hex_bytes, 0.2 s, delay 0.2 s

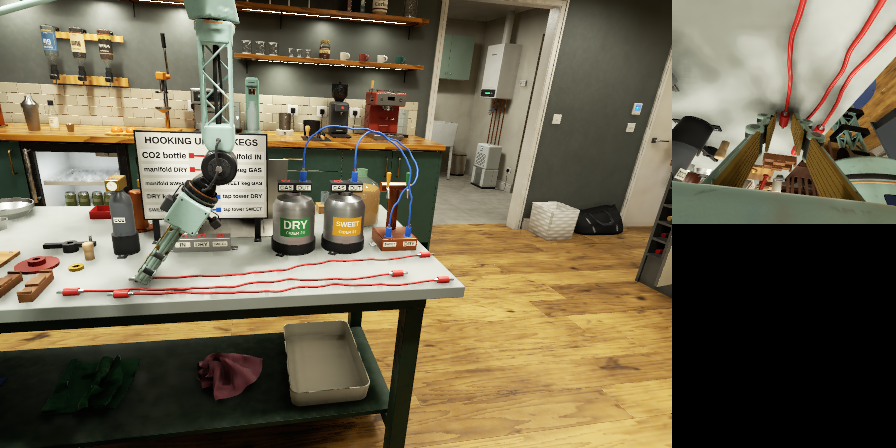R -466 468 906, -56 82 -13, 24 0 -97, 31. Camera 497, 2 33 94, 100 -5 0

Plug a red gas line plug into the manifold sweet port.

8008008007F97FC800FFF
